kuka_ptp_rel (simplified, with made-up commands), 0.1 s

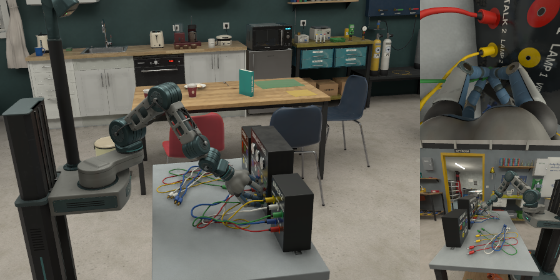R joints -42 83 45 107 -30 -8 7, 675 -94 75, 72 4 -69, 52 -69 50, 0, tips 0 -12 154, 9 0 153, 0 7 152, -25 0 160. Torso joints 590. Base. Camera 348 -1524 862, 9 93 -35, 99 -11 -3

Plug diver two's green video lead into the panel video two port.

PTP_REL {A1 0.08, A2 -0.09, A3 -0.36, A4 0.07, A5 0.37, A6 0.66, A7 0.21}
GRIP(0.0)
SET_thumb({thumb_x 0.0, thumb_y -5.1, thumb_z 2.1})
SET_index({index_x 6.7, index_y 0.0, index_z 3.1})
SET_middle({middle_x 0.0, middle_y 6.3, middle_z 3.1})
SET_ring({ring_x -9.8, ring_y 0.0, ring_z 3.6})
